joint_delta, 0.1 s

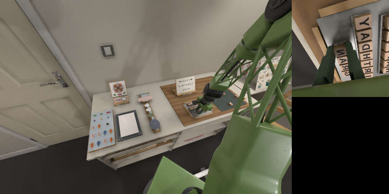R joints -11 33 133 0 14 53, 619 110 22, 0 0 -100, 67 75 0, 23. Torso joints 565. Base. Camera 8 236 687, 59 36 -73, 52 -85 0

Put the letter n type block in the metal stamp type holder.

R500500500500500500515 B500500500
